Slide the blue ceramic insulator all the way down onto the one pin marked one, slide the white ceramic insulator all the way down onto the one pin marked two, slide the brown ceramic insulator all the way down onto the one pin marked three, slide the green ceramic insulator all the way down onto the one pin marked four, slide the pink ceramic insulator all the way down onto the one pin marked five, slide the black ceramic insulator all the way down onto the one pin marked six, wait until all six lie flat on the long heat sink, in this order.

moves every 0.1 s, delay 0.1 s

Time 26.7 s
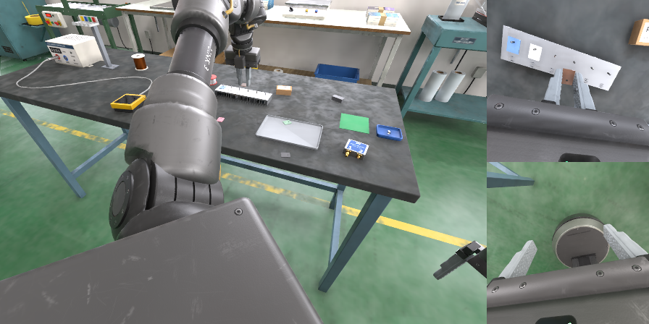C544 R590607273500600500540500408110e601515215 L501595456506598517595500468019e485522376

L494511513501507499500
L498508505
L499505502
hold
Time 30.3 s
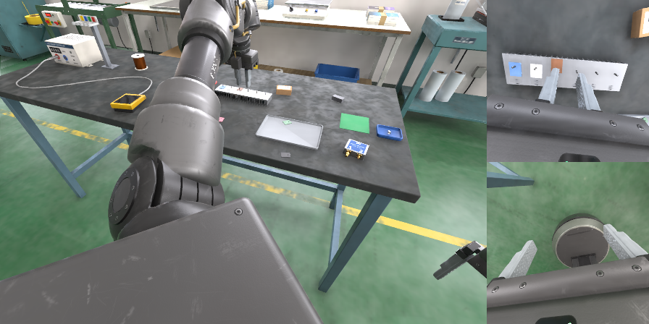C544 R590607273500600500540500408110e601515215 L502597459508598515586501448029e486523376

L534494452499515502500
L534497452499514502500
L534500451498514501500
L534502451498514501500
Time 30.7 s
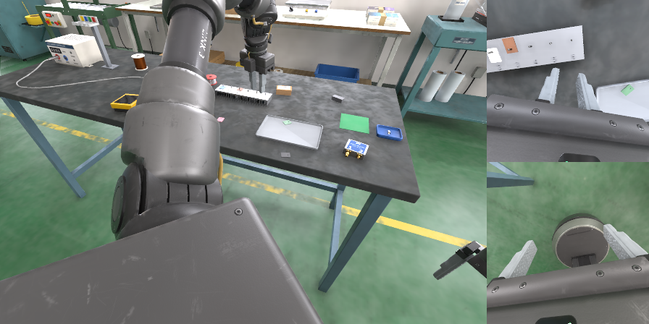C544 R590607273500600500540500408110e601515216 L516593438508599512570503429029e483508369

L534505452498515501500
L533507454498516501500
L528511460498517500500
L523514467498516500500
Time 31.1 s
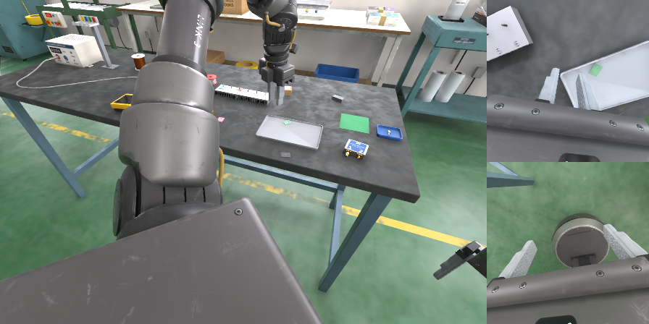C544 R590607273500600500540500408110e601515216 L529595419509599508553502415029e485501365

L514516479498513500500
L507515489498510500500
L502509497499506500500
hold
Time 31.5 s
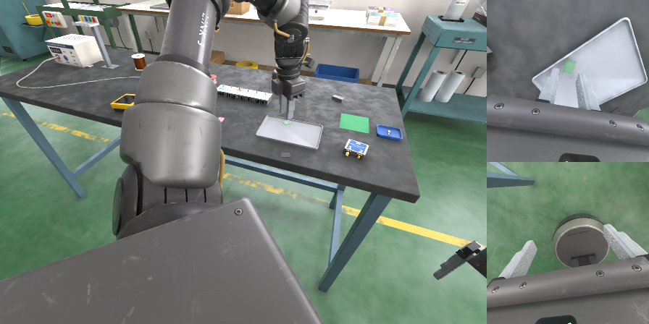C544 R590607273500600500540500408110e601515216 L536601409509599504536500407029e487502364

hold
hold
hold
L500498500503500493496
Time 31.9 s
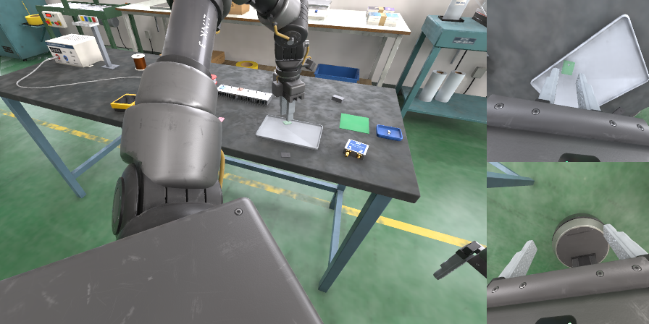C544 R590607273500600500540500408110e601515216 L536602409510599504534500406029e488502365

L500496500505500485500
L500495500507500481500
L501495501507500480500
L503496500507500480500
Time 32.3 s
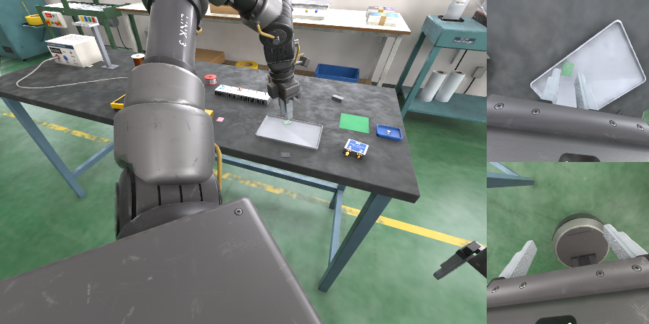C544 R590607273500600500540500408110e601515216 L536601409525596509534500406025e474503366

L503498500507500481500
L502499500507500481500
L502499500507500481500
L502501500506500484500
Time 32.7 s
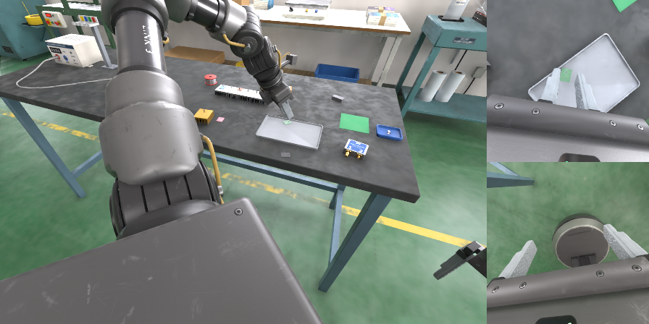C544 R590607273500600500540500408110e601515216 L537600409547586517534500406025e454511367

L501503500504500489500
L501503500502500494500
hold
hold
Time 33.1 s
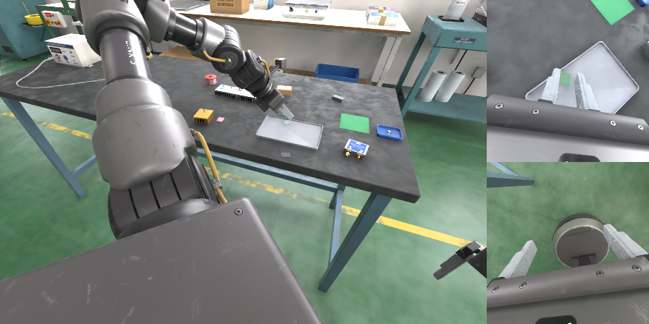C544 R590607273500600500540500408110e601515215 L537600409564574523534500406025e444519368

hold
hold
hold
L499500500
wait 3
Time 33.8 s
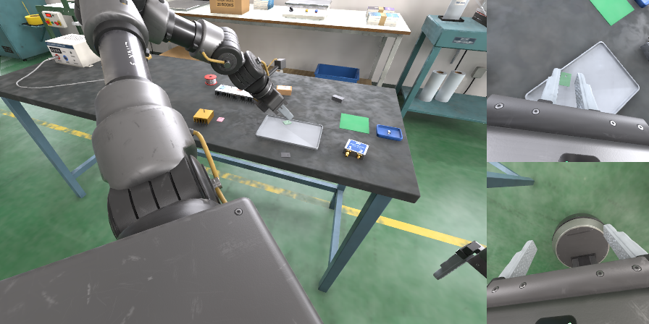C544 R590607273500600500540500408110e601515216 L537600410564573523534500406025e443519368

L500505500
L500510500
L500513500
L500512500
L500509499
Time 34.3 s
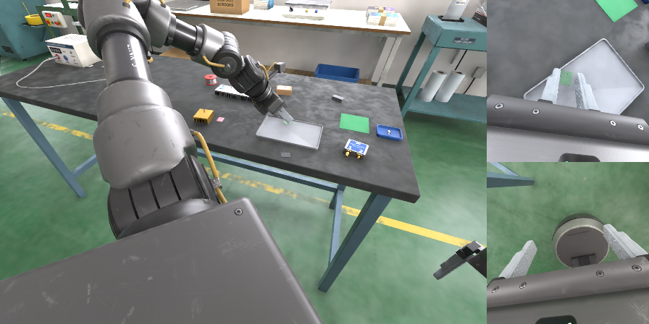C544 R590607273500600500540500408110e601515216 L537604410564573523534500406025e444521369

L500506499
hold
hold
hold
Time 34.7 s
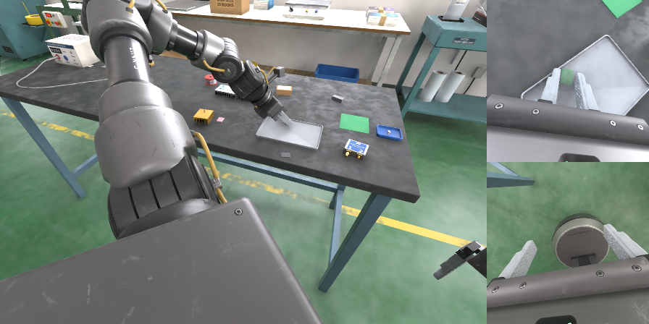C544 R590607273500600500540500408110e601515216 L537606410564573524534500406025e444523370

L500502500500500500491
L500501500
hold
hold
hold
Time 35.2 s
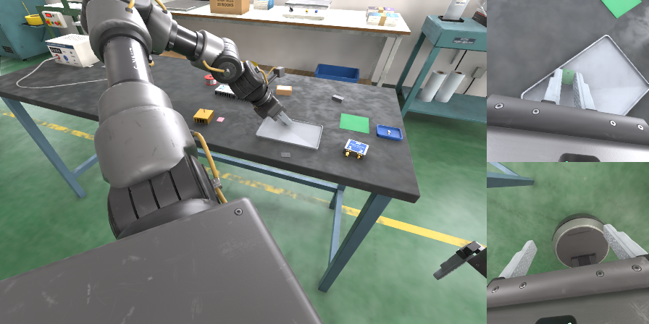C544 R590607273500600500540500408110e601515216 L537606410564573524534500406019e443523370

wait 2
L499490501499496501490
L496480505499492502500
L489472516499487503500
L481474527498483504500
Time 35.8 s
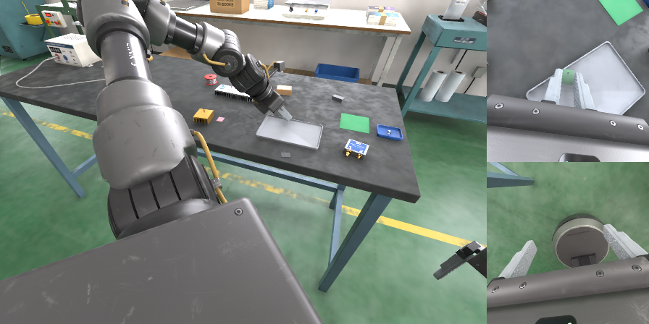C544 R590607273500600500540500408110e601515215 L536601411561574527541500409019e444520368

L473479538498481503500
L468485546499481502500
L465490550500482501500
L465493551501482501500
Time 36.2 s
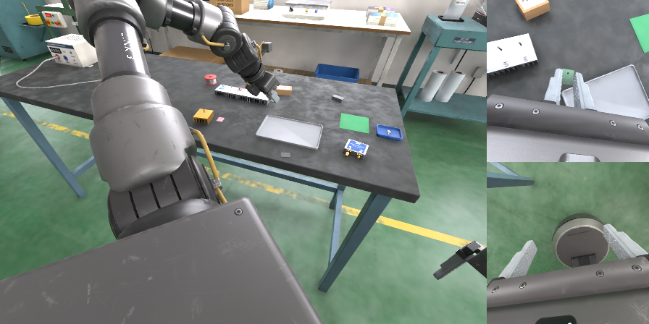C544 R590607273500600500540500408110e601515216 L525593427550577540563499422019e444514365

L464498551501482500500
L465502550502482500500
L469506544502481499500
L474508538503481499500
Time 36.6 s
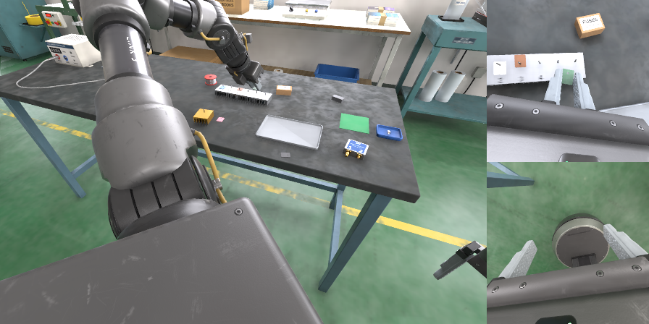C544 R590607273500600500540500408110e601515215 L511593447539576552580500440019e445516367

L482511525503483499500
L491511514504487499500
L497509505503492499500
L499505501
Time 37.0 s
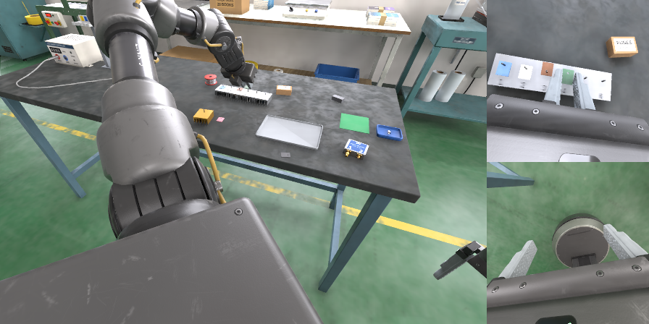C544 R590607273500600500540500408110e601515215 L505597457528573562591500458019e447521370

hold
hold
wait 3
L501500499
hold
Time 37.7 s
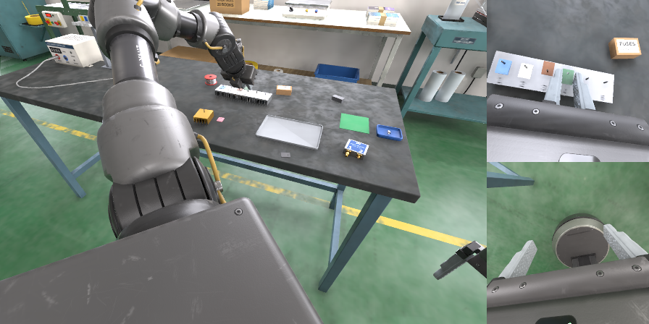C544 R590607273500600500540500408110e601515216 L505598457528573563591500459019e447522371

L501500499
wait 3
L500500500
L500501500
L500502500
L500502500
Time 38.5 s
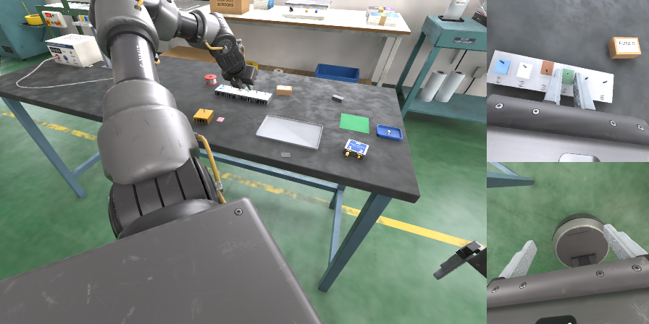C544 R590607273500600500540500408110e601515216 L505598457528573563591500459019e447522371

L500502500
L500502500
hold
hold
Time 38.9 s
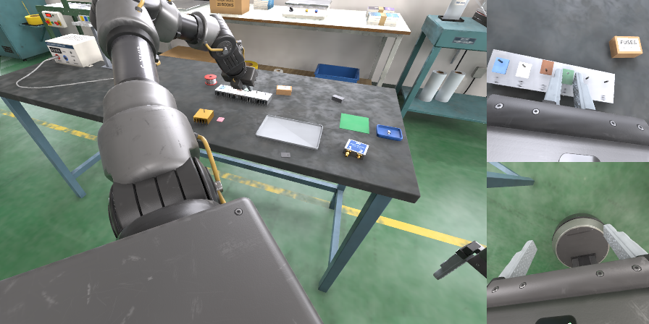C544 R590607273500600500540500408110e601515216 L505599457528573563591500459019e447523371

hold
L500502499
L500504499
L500505500
L500504500
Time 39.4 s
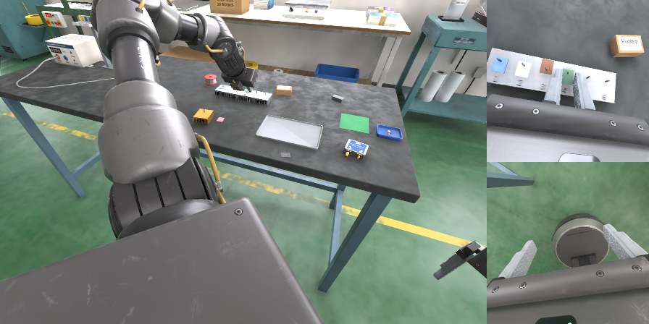C544 R590607273500600500540500408110e601515216 L505600457528573563591500459019e447523371

hold
hold
hold
L500500500500500500515
L500500500500500500510
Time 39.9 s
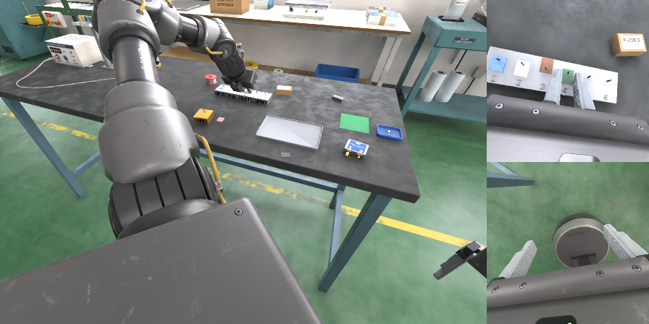C544 R590607273500600500540500408110e601515216 L505601457528573563591500459019e447524372

hold
hold
hold
hold
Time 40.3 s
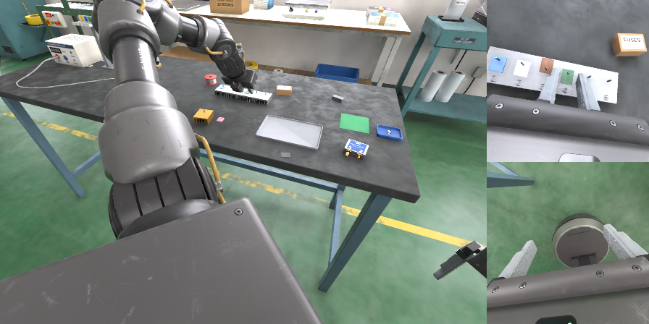C544 R590607273500600500540500408110e601515216 L505601457528573563591500459029e447524372

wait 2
L500493499499502502500
L499487498498506505500
L496482493496513511500
L493482486495519517500
L487483476493525520500
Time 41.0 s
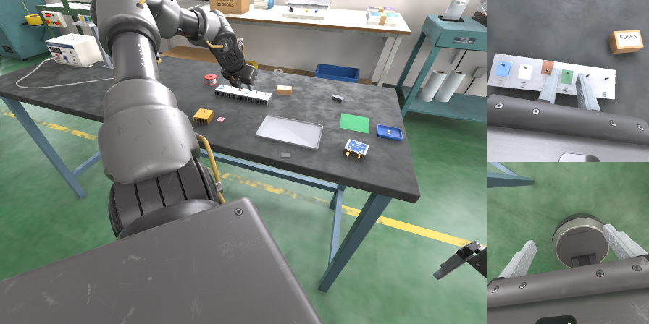C544 R590607273500600500540500408110e601515215 L505597456527577558587506452029e449520370

L481486468492528521500
L476491460491530520500
L473496455491531518500
L473501453490532516500
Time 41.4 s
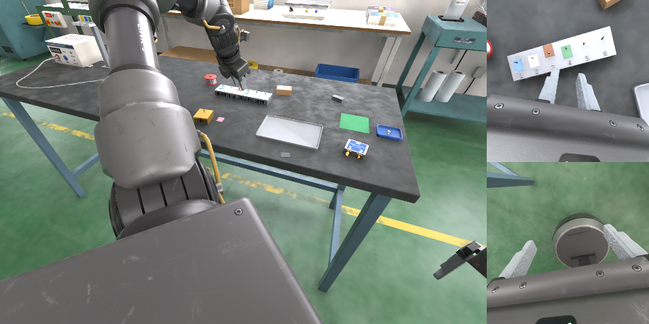C544 R590607273500600500540500408110e601515216 L498592444522589541559521422029e452507364

L473505453489532514500
L475511456488533513500
L477515461488534511500
L483519470488533508500
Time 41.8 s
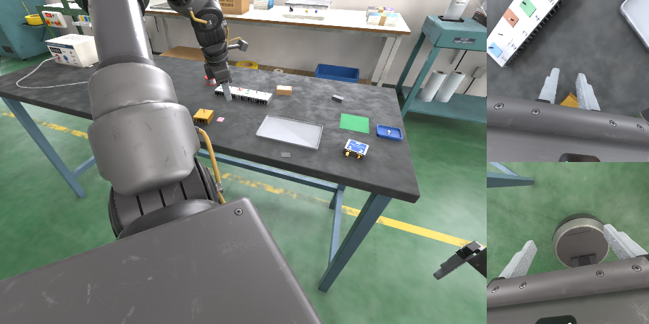C544 R590607273500600500540500408110e601515216 L487593426516597519515517403029e452498357

L488520478489530506500
L493518488491522504500
L496514495494513502500
L499508498497506501500
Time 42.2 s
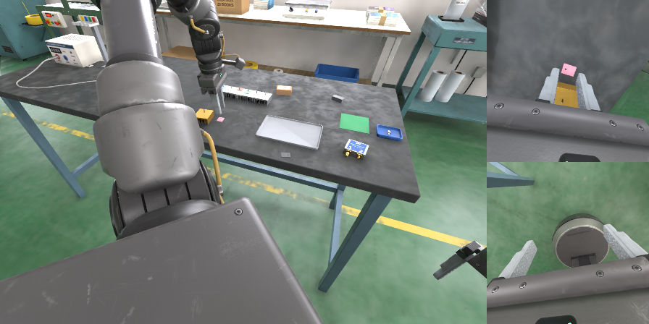C544 R590607273500600500540500408110e601515215 L482601416511599500474502403029e458498359

hold
hold
L500499500
hold
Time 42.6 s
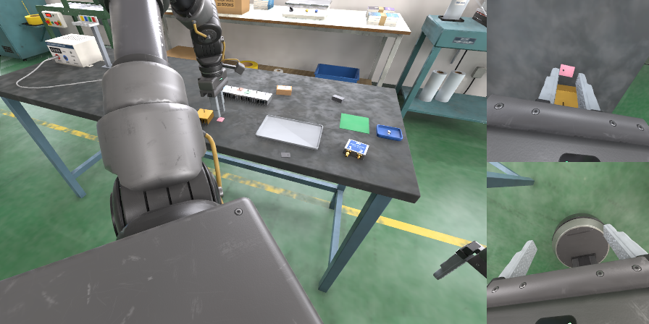C544 R590607273500600500540500408110e601515216 L481603416510599496469500405029e459500361

L500501501500500500508
L500504500
L500506500
L500509500
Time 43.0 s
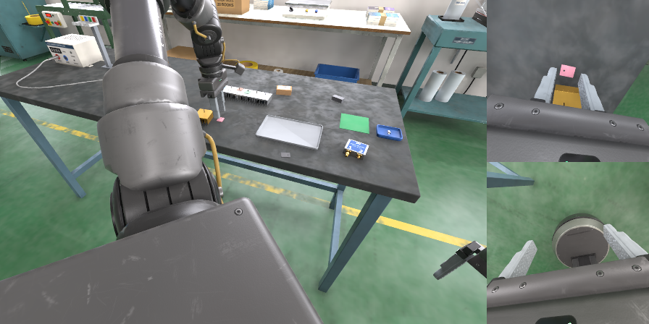C544 R590607273500600500540500408110e601515216 L481604416510599496469500405037e459500361

L500509500
L500508500
L500506500
L500505500
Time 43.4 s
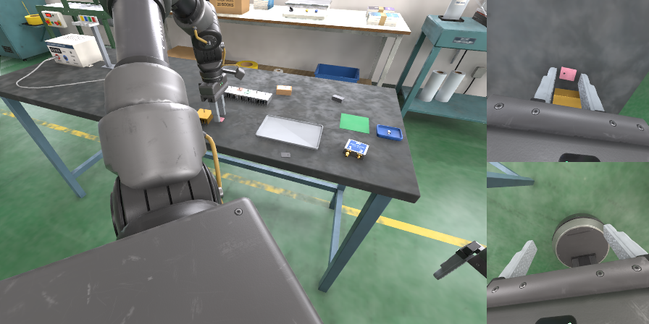C544 R590607273500600500540500408110e601515215 L481607416510599496469499405037e459502363

L500503500
hold
hold
hold
L500500499501500500485
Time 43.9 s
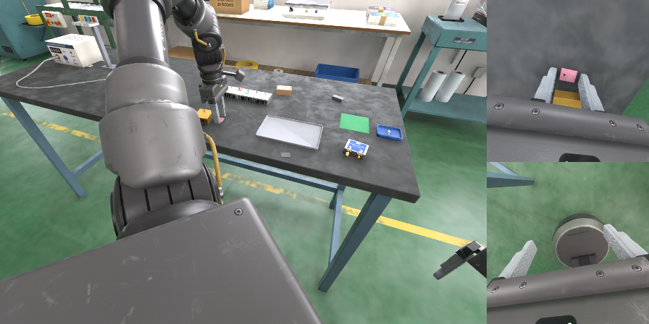C544 R590607273500600500540500408110e601515216 L481608416510599496469500405037e459503363

hold
L500500500500500500500
hold
hold
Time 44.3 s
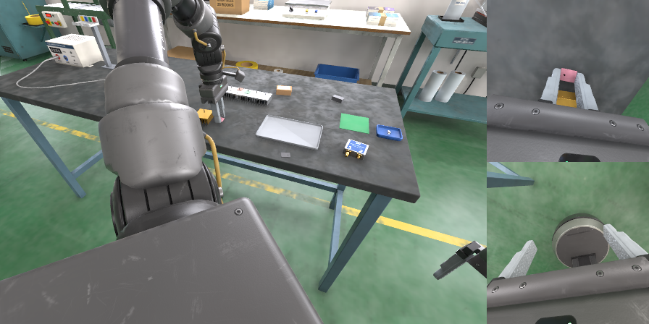C544 R590607273500600500540500408110e601515216 L481608416510599497469500405025e459503363

L500500500500500500496
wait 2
L501490500500500500490
L503479503500501500500
L512470514500502500500
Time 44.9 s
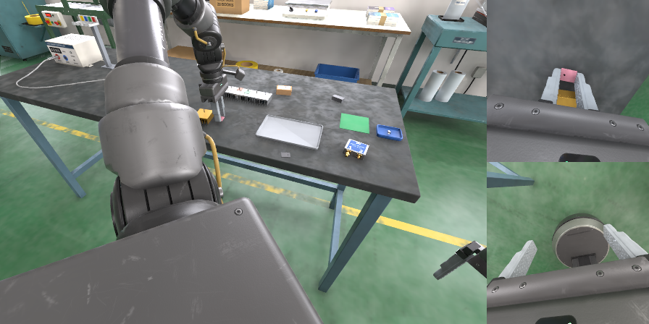C544 R590607273500600500540500408110e601515215 L482606416510599497469500405024e459502363

L522470524500502500500
L529476534500502500500
L532484538500502500500
L534491540500503500500
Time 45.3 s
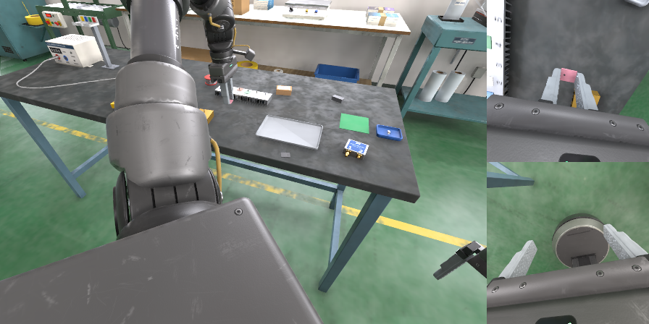C544 R590607273500600500540500408110e601515216 L490595427510599496466500406024e468501364

L535495540
L535499540501502499500
L534502539501502499500
L529506535501502499500
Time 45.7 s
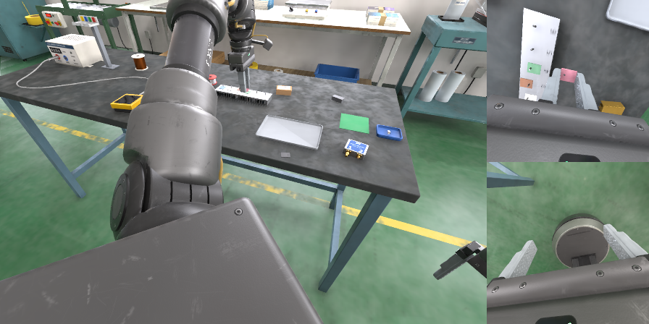C544 R590607273500600500540500408110e601515216 L504594443509599495463499407024e484513372

L523510528501502500500
L514512518
L507511509501501499500
L502507503500501499500
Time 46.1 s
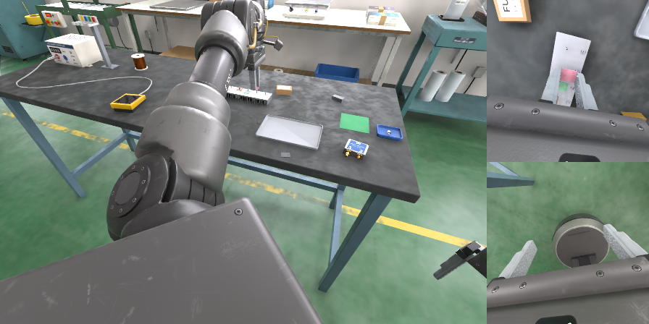C544 R590607273500600500540500408110e601515215 L513597452509600496461500408024e494532378

L501504501
hold
hold
hold
